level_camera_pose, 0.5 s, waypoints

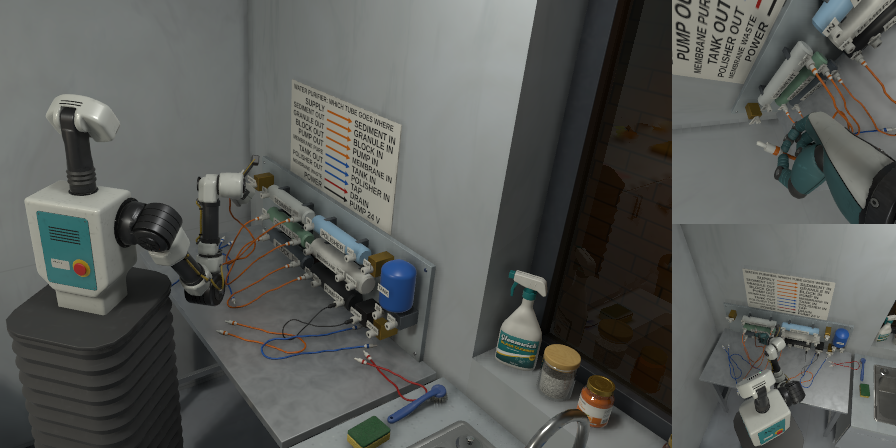R -293 751 1822, -51 5 86, 62 71 32, 0, tips 17 37 107, 20 53 108, 7 45 63, -10 44 56, -22 42 51. Base. Camera 1970, 2 44 90, 100 -5 0
R427688706449505586562571532000t500500500i500500500m500500500r500500500l500500500 B500500500

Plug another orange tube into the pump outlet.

R445713694472539588576565496000t502512494i502489493m500500501l501499501
